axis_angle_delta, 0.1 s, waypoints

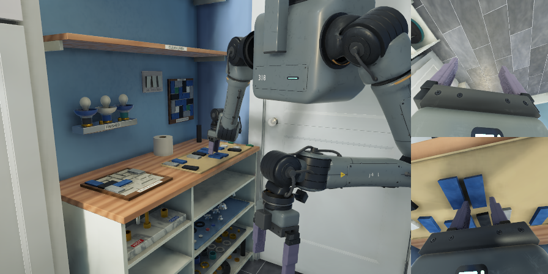R -95 -725 42, 8 -13 -99, 86 52 0, 45. L 268 218 55, 9 5 -99, 2 100 5, 94. Base. Camera 677 685 465, -45 -87 -21, -89 46 0

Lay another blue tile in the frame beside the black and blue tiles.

right position: 0.0 0.0 -0.7
left position: 0.0 0.0 -0.1
base: 0.0 0.0 0.0
